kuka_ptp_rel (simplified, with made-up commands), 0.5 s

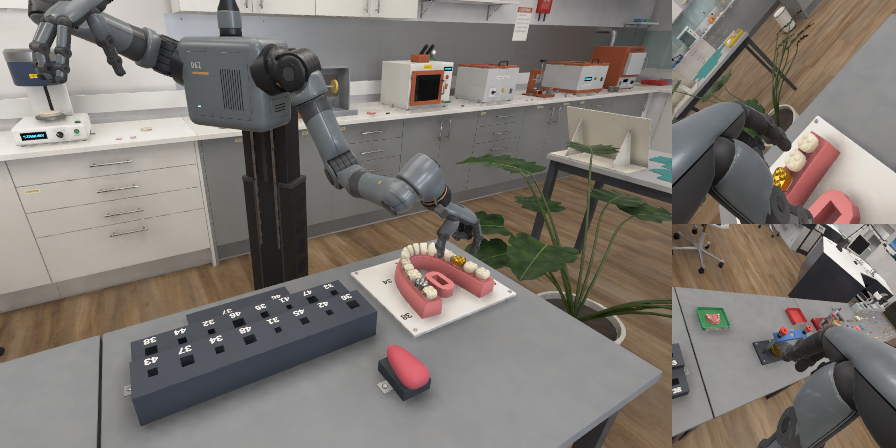R joints 106 40 -63 85 -105 94 -114, 535 67 513, 0 0 -100, 100 0 0, 96, tips 17 -13 122, 29 106 123, 6 107 125, -18 107 121. L joints -7 22 44 93 -19 -102 79, 188 702 127, -7 -1 -100, 66 -75 -4, 41, tips 17 -7 124, 27 -85 126, 6 -44 75, -13 -41 66. Torso joints 803. Base. Camera 1012 770 571, -82 -37 -44, -42 91 1

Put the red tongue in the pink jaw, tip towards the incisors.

R: PTP_REL {A1 -0.03, A2 0.05, A3 0.00, A4 0.05, A5 0.00, A6 -0.02, A7 0.00}
L: PTP_REL {A1 -3.64, A2 1.30, A3 -5.40, A4 3.69, A5 5.09, A6 7.94, A7 -11.09}
L: GRIP(41.3)
